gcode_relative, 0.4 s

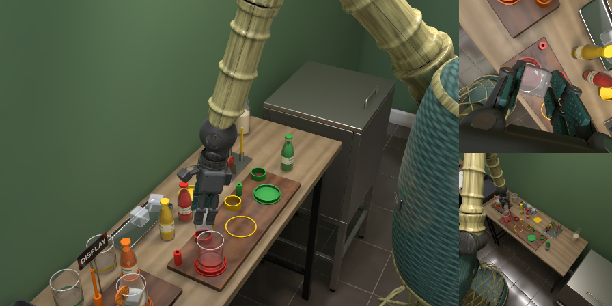R 626 -138 1034, 17 5 -98, 27 -96 0, 41. Base. Camera 463 911 1946, 8 -82 -57, -100 -9 0

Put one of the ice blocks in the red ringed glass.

G91 G1 X-15.8 Y4.9 Z-26.0 A0.1 B-0.1 C-0.4 S31.4
